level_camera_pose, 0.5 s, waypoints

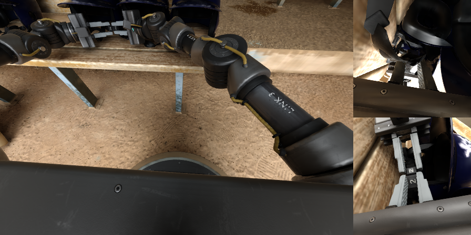R -258 267 609, -92 16 36, -5 -95 30, 18. L -293 267 605, 89 9 44, -5 -95 30, 22. Head 4 59. Camera 323, 0 86 52, 100 0 0
R435567402408516536495405530018 L427567401589509544495405530022 E500500

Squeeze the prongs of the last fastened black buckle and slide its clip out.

R439567405409517539495405530000 L423566401589509545495405530000
